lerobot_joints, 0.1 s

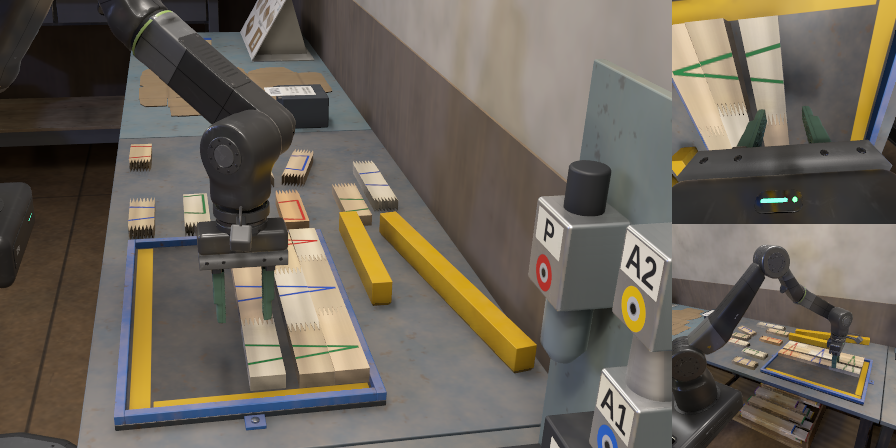R joints 36 55 67 0 57 54, 511 -408 57, 0 0 -100, -100 -1 0, 48. Torso joints 501. Base. Camera 446 -1388 619, 17 90 -41, 98 -17 2
{"j1.pos": 35.9, "j2.pos": 55.2, "j3.pos": 67.3, "j4.pos": -0.1, "j5.pos": 57.2, "j6.pos": 53.8, "grip.pos": 44, "t1.pos": 500.5, "forward.pos": 0.0, "left.pos": 0.0, "turn_left.pos": 0.0}

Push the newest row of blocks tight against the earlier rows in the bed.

{"j1.pos": 32.9, "j2.pos": 50.2, "j3.pos": 78.2, "j4.pos": -0.1, "j5.pos": 51.5, "j6.pos": 56.7, "grip.pos": 44, "t1.pos": 500.5, "forward.pos": 0.0, "left.pos": 0.0, "turn_left.pos": 0.0}
